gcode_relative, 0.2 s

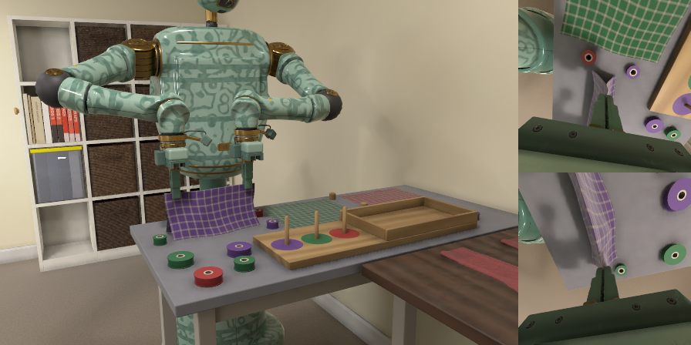R 376 -228 893, 1 -1 -100, 100 0 1, 2. L 373 -27 894, -1 -1 -100, 100 0 -1, 2. Base. Camera 1430 -481 1155, -89 41 -20, 42 91 -2

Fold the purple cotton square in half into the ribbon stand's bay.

T1 G91 G1 X-0.5 Y0.3 Z19.8 A0.1 B-0.1 C0.0 S0.0
T2 G91 G1 X0.6 Y-0.3 Z19.7 A0.0 B0.0 C0.0 S0.0
